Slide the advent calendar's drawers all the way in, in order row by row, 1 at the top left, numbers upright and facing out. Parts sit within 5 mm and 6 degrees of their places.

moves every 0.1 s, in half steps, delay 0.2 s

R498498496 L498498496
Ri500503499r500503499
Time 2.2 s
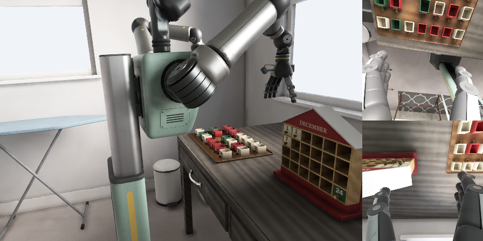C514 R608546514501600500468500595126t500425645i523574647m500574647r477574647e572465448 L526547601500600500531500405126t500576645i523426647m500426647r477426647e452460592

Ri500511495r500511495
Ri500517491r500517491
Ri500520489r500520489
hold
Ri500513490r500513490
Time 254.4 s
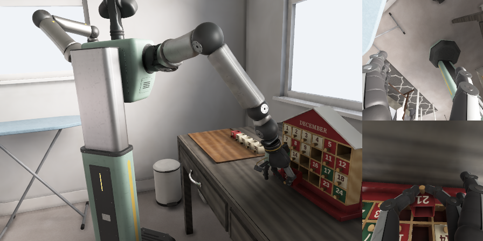C514 R594618462537592513458504591007t500486645i523578645m500511646r477577645e524488455 L363528666500600500592500460126t500576645i523426647m500426647r477426647e320441606

R525492510
R518498502
R511504498
R507508493
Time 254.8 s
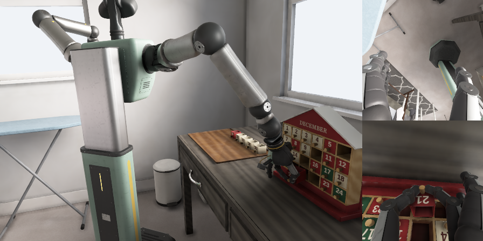C514 R599617463539591512459506591007t500486645i523578645m500511646r477577645e527488456 L363528666500600500592500460126t500576645i523426647m500426647r477426647e320441606

R506504495499502502500
R506498502498504503500
R508492510497510508500
R510488517495516514500
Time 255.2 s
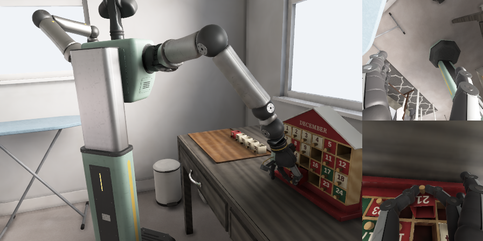C514 R600618463538592511460506592007t500486645i523578645m500511646r477577645e529489457 L362528666500600500592500460126t500576645i523426647m500426647r477426647e320441606

R514486519494516515500
R515486517494516515500t500511495m500483492r500501500
R508490510498510511500t500510496m500485494
hold
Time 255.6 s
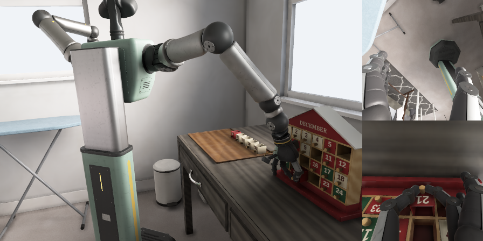C514 R603615466528596503471505596007t500486645i523578645m500511646r477577645e535487462 L363528666500600500592500460126t500576645i523426647m500426647r477426647e320441606

hold
R498498499500500500500
R500498500501500498500t500508497m500488495
R506498502504496491500t500503499m500496498
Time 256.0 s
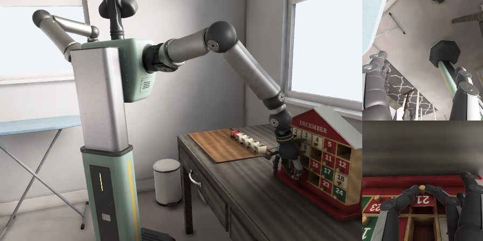C514 R603615466527596503472505596007t500486645i523578645m500511647r477578645e536486462 L363528666500600500592500460126t500576645i523426647m500426647r477426647e320441606

R511498502509490484500t500499500m500501500
R512498501510488478500
R513498502513486475500t500499500e457526471
R513500502514486473500t500499500m500501500e459534472
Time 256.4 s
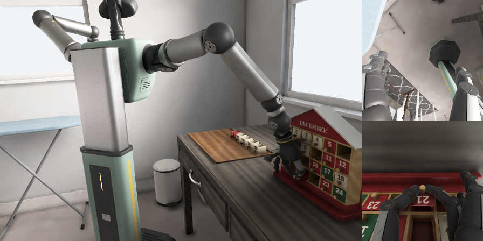C514 R606615467536593510467503594010t500485645i523578645m500513647r477578645e532488459 L363528666500600500592500460126t500576645i523426647m500426647r477426647e320441606

R513500502514486473500t500497500m500503500
R511500502513486475500t500494500i500508496m500506500r500508496
R507500500513488477500t500495500i500514492m500505500r500514492
R502500501507492486500t500498500i500514492m500503500r500517489
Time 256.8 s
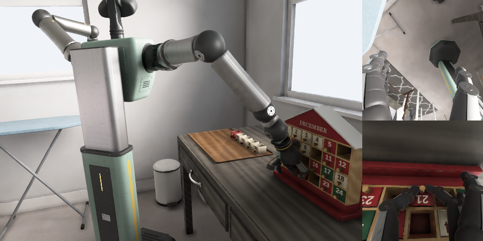C514 R609615468550584521459501591013t500483645i523578645m500514647r477578645e526494455 L362528666500600500592500460126t500576645i523426647m500426647r477426647e319441606

Ri500513491r500516489
Ri500510493r500512491
Ri500508494r500508494
R497498501t500498500m500501500
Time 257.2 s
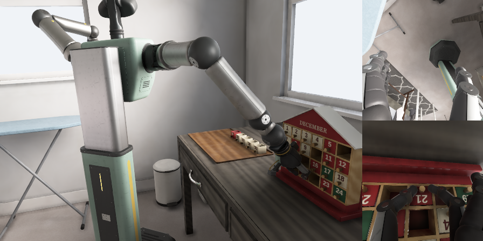C514 R609615468556578528455501589019t500481645i523595635m500518647r477598633e521498453 L362528666500600500592500460126t500576645i523426647m500426647r477426647e319441606

R475498495t500494500i500504497m500505500r500502498
R449498497i500503498
R435496524501502503500t500496500i500503498r500501499
R438496559499502504500r500503497
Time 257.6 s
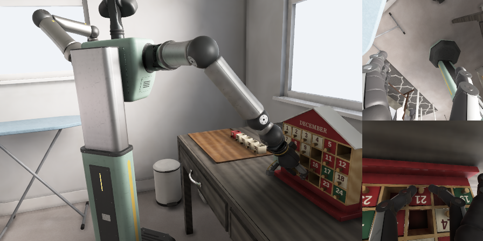C514 R604615468556579527455501589026t500477645i523601631m500521647r477601631e518497452 L363528666500600500592500460126t500576645i523426647m500426647r477426647e319441606

R450496587495502507500i500501499
R464496599495504507500r500503497e533468515
R469496602497504508500e544470520
R468498604497504508500e536484518
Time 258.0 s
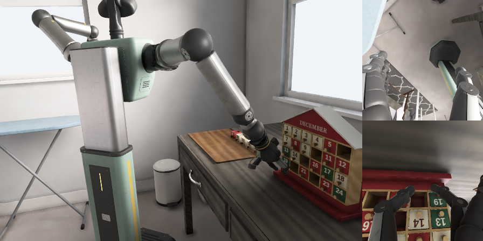C514 R593614484553581524457501590029t500476645i523602629m500523647r477601631e518490452 L362528666500600500592500460126t500576645i523426647m500426647r477426647e319441606

R470496603497502508500e531496514
R472494602497502508500e533506515
R475494604498504506500
R479496605498504506500
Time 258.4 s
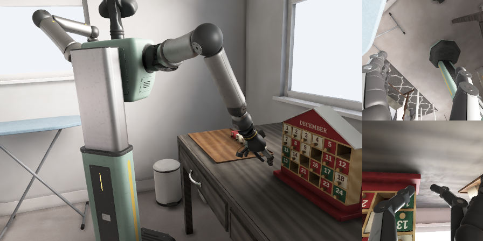C514 R586613506549585521459501591030t500476645i523602629m500523647r477601631e526489456 L362528666500600500592500460126t500576645i523426647m500426647r477426647e320441606

R484494605497504508500
R485496606496504509500e570524546
R488496606496504509500e573532552
R493494606496504509500e579534566
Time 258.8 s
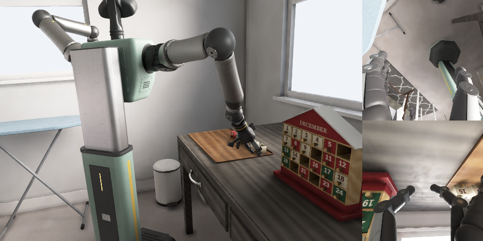C514 R582612529545588517462501593030t500476645i523602629m500523647r477601631e539493464 L362528666500600500592500460126t500576645i523426647m500426647r477426647e320441606

R494492605497504508500
R492496604497504508500
R493494606497504508500
R492494604497506508500
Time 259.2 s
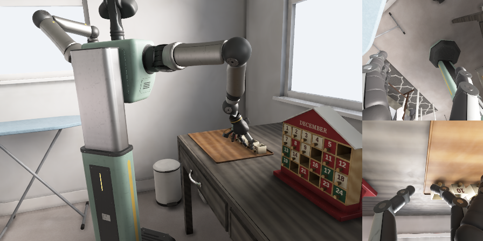C514 R580611553540591514464501593030t500476645i523602629m500523647r477601631e556500481 L363528666500600500592500460126t500576645i523426647m500426647r477426647e320441606

R492494604497506508500
R490494603497504508500e548512620
R491494605497504508500e540508626
R492494604497504508500e529506621
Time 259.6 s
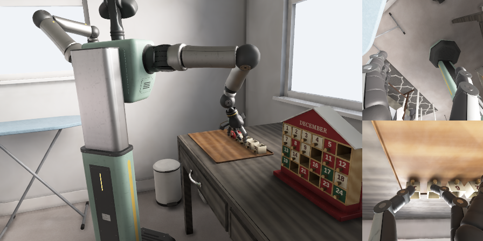C514 R579610576535593511467501594030t500476645i523602629m500523647r477601631e569504506 L363528666500600500592500460126t500576645i523426647m500426647r477426647e320441606

R492494604497504508500e520502620
R491494605497504508500
R492494604497504508500
R490494603499504509500
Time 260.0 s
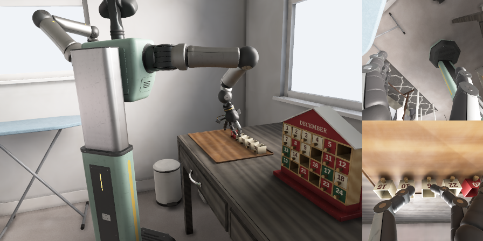C514 R577610599529595508470502595030t500476645i523602629m500523647r477601631e573505532 L363528666500600500592500460126t500576645i523426647m500426647r477426647e319441606

R490494603500504507500
R492496601498504506500
R492500596497504508500
R494508583500504507500e473504586
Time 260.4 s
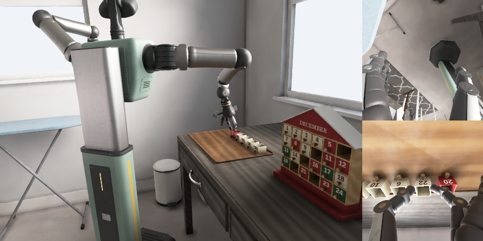C514 R575609622524597505473502596030t500476645i523602629m500523647r477601631e570506554 L362528666500600500592500460126t500576645i523426647m500426647r477426647e319441605

R496524555e477508562
R499534526502500501500e483520539
R499524504
hold
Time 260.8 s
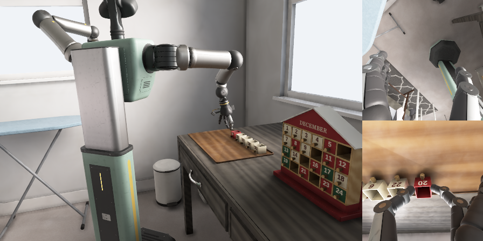C514 R574614635521598504475502597030t500476645i523602629m500523647r477601631e566509568 L362528667500600500592500460126t500576645i523426647m500426647r477426647e319441605

hold
hold
R508528496498498499500t500502500m500497500r500502498
R515556493t500505500m500494500
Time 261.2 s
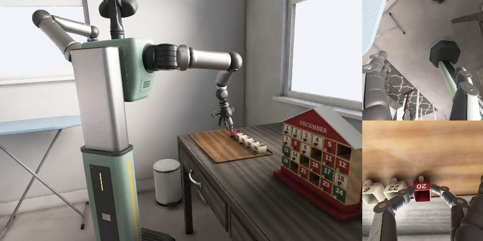C514 R575615635521598504475501597030t500476645i523602629m500523647r477601631e565509568 L362528666500600500592500460126t500576645i523426647m500426647r477426647e319441605

R512556493
R507538497t500505500m500494500
R501518498t500505500m500494500
R499504497t500505500m500494500
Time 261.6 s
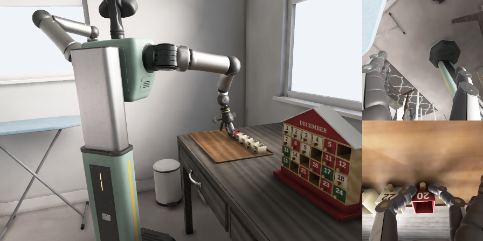C514 R577625635521598503474502596021t500479645i523602629m500518647r477600632e564514570 L362528667500600500592500460126t500576645i523426647m500426647r477426647e319441605

R501500496t500505500m500494500
Rt500505500m500494500
Rt500505500m500494500
Rt500504498i500499501m500492497
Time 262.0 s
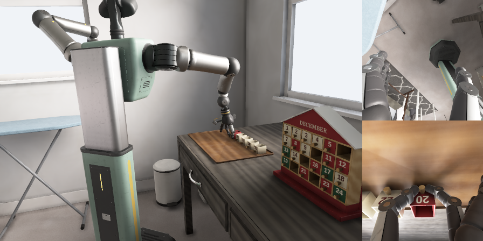C514 R577626635521598504474502596010t500484645i523602629m500512647r477600632e563515570 L362528666500600500592500460126t500576645i523426647m500426647r477426647e319441605

Rt500512494i500496504m500480489r500500499
R501500496t500520490i500494505m500469481r500497503
R499490497t500520490i500494505m500471482r500494505
R501480498t500513494i500494505m500480490r500493505
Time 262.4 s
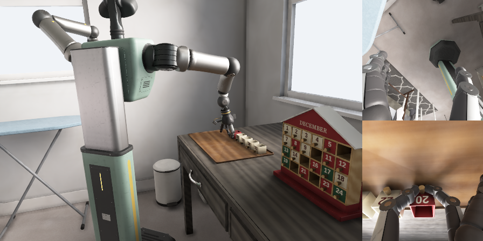C514 R577626635521598504474502596006t500486644i523600631m500510646r477597634e563516570 L362528667500600500592500460126t500576645i523426647m500426647r477426647e319441605

R500484500t500509496i500494505m500486493r500493505
Ri500493505
R498498499i500493505r500495503
Ri500496503
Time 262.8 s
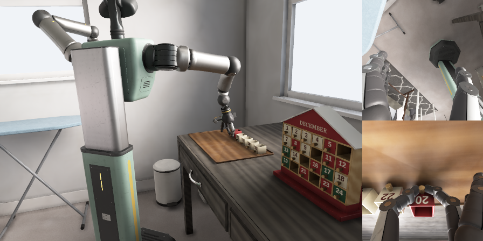C514 R577624634521598504474502596007t500486644i523593637m500510646r477590639e564514569 L362528666500600500592500460126t500576645i523426647m500426647r477426647e319441605

R498494499i500496503r500496502
R498476499i500498501r500496502
R501456496
R501440481i500501499r500496502
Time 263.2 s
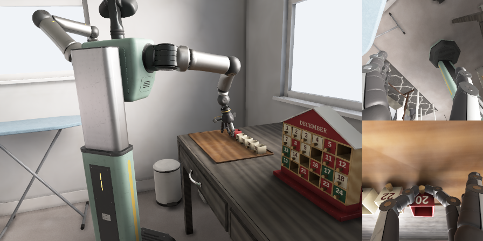C514 R577622635521598504474502596007t500486644i523588641m500510646r477585642e564513569 L362528667500600500592500460126t500576645i523426647m500426647r477426647e319441605

R499434463i500499501r500496502
R499452431500498500500i500497502r500496502e526466438
R498474407499496497500t500511496i500497502m500484493r500497501
R498492397501496496500t500513494i500501499m500481490r500497501
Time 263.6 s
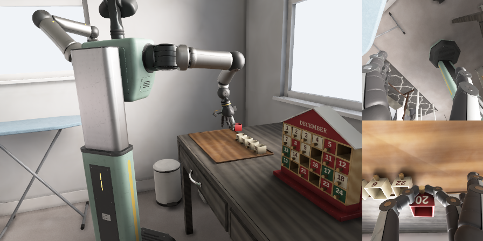C514 R577611629521598504473502596007t500486644i523588641m500510646r477582644e568509563 L362528667500600500592500460126t500576645i523426647m500426647r477426647e319441605

R497502394501498496500t500512495i500501499m500482492r500497501
R497506394499498497500t500509496m500486494
R498506397499498497500i500498501
R498504397499496497500i500497502
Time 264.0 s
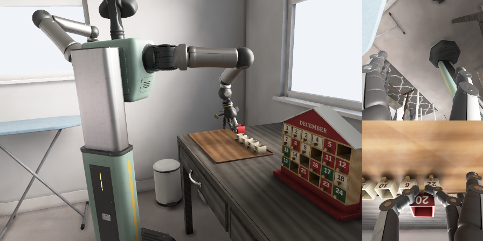C514 R577610604524597505471502596006t500486644i523586641m500510646r477578645e573505537 L362528666500600500592500460126t500576645i523426647m500426647r477426647e319441605

R496504396499496497500i500497502
R497504394499498497500
R497504394501498496500
R497504394501498496500i500501499
